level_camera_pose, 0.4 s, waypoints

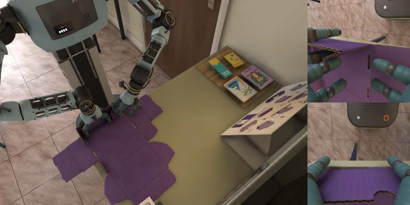R -305 928 505, -2 100 3, 80 0 60, 96, tips 19 -56 131, 19 56 131, -19 58 131, -19 -59 130. L -184 916 550, -43 84 -33, 67 54 51, 45, tips 19 28 112, 19 -33 116, -19 -27 111, -19 27 112. Base. Camera 938, -4 83 55, 100 5 0
R424732376498600503580500560096t500500500i500500500m500500500r500500500 L454729387457584467567554551045t500500500i500500500m500500500r500500500 B500500500

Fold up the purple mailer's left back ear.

R424734377497600504580500561095i500500499m500499501r500516503 L476728388461587470569549553040i500505495
